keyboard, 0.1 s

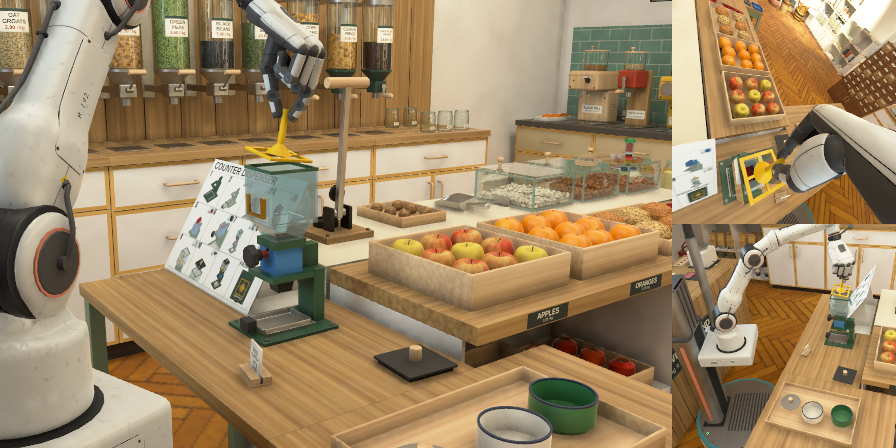R -89 91 1316, -15 99 3, 97 15 -17, 0, tips 22 51 176, 23 79 178, 9 64 89, -14 61 79, -31 59 72. Base. Camera 515, 0 23 97, 100 -1 0

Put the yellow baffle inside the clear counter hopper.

> f3 s1
